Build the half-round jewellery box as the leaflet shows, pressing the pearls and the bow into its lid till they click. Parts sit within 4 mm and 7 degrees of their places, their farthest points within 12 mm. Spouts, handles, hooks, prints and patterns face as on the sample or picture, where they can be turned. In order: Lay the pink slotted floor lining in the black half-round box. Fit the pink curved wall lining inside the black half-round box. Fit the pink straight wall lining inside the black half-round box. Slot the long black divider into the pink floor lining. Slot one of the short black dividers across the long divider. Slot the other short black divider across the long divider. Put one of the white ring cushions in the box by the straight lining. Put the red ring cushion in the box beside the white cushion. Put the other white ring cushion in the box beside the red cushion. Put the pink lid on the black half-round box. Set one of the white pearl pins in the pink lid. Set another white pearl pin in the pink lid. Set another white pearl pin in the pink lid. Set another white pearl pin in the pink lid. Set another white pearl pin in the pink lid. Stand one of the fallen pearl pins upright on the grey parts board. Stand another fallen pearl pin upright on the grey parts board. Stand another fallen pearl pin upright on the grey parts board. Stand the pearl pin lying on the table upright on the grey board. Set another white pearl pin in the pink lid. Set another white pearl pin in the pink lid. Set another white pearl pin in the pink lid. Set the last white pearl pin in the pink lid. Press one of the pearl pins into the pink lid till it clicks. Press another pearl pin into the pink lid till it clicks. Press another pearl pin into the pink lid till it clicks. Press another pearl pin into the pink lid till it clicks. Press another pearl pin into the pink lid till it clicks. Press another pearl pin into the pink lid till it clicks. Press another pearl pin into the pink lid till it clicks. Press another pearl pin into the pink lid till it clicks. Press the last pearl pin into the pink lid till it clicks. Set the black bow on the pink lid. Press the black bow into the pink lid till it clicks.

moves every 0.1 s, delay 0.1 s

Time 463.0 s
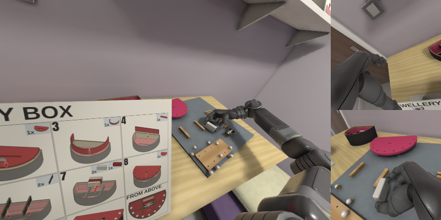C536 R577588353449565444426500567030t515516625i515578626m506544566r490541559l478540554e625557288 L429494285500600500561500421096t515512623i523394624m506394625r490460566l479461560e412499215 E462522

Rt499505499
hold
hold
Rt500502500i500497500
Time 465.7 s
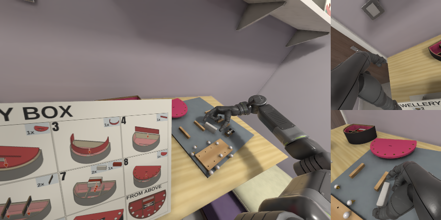C536 R577583353455575451426500567050t515502624i515591626m506544574r490540566l479539559e626557286 L429494285500600500561500421096t515512623i523394624m506394625r490460566l479461560e412499215 E462522

R498493497515500486500
R497493496515500486500
R498492496515500486500
R497492496515500487500e504503489
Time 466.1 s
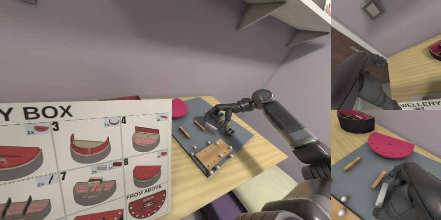C536 R577581352471590468426500567050t515502624i515591626m506544574r490540566l479539559e628556281 L429494285500600500561500421096t515512623i523394624m506394625r490460566l479461560e412499215 E462522

R498493497515500487500e503504491
R497494496515499487500
R498494497514500488500
R498495497512500489500
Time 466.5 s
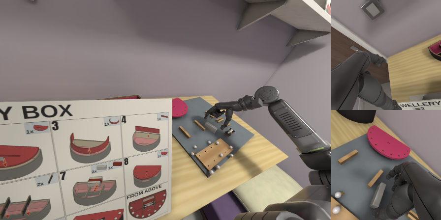C536 R577579352489599488426500567050t515502624i515591626m506544574r490540566l479539559e630557277 L429494284500600500561500421096t515512623i523394624m506394625r490460566l479461560e413498215 E462522

R498496497509500492500
R498497497506500494500
R499498498503500497500
hold
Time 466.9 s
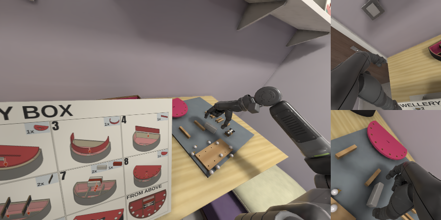C536 R576578352500600500426500567050t515502624i515591626m506544574r490540566l479539559e631557274 L429494284500600500561500421096t515512623i523394624m506394625r490460566l479461560e413498215 E462522

hold
R500502499
R500507499
R500511499
R500513498
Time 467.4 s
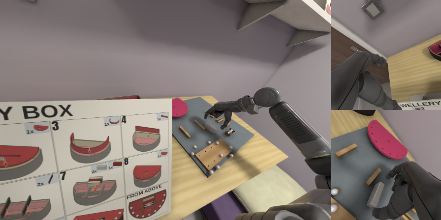C536 R576579352500600500426500567050t515502624i515591626m506544574r490540566l479539559e631557273 L429494285500600500561500421096t515512623i523394624m506394625r490460566l479461560e413498215 E462522

R499511498
R499508499
R500504499
hold
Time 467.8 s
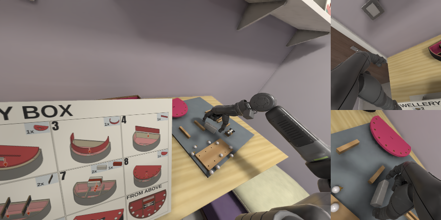C536 R576584352500600500426500567050t515502624i515591626m506544574r490540566l479539559e631557272 L429494285500600500561500421096t515512623i523394624m506394625r490460566l479461560e413498215 E462522

hold
R499498499
hold
Rt500505500i500497500
hold
Rt500505500
